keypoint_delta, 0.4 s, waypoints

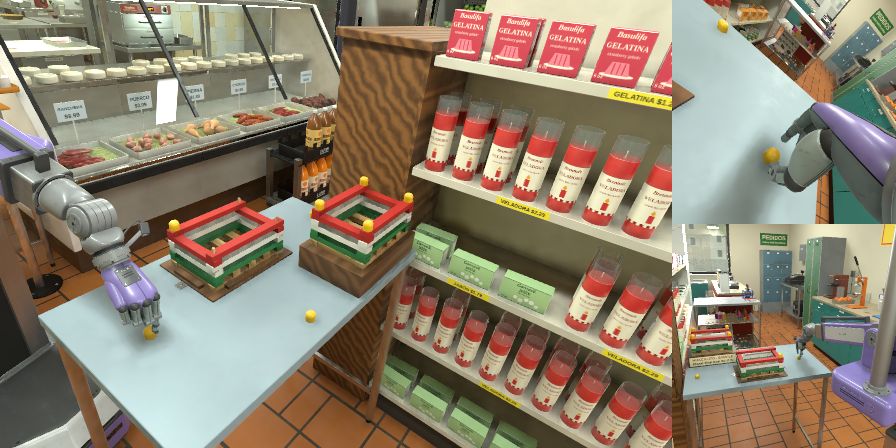R -329 615 602, 0 100 0, 79 0 -61, 18, tips 15 22 122, 15 74 123, 6 36 87, -8 31 78, -18 32 71. Base. Camera 656, 5 50 86, 100 -9 0

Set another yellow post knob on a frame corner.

R499526499505499498498499504t500500500i500500500m500500499r500500499l500501500 B500500500
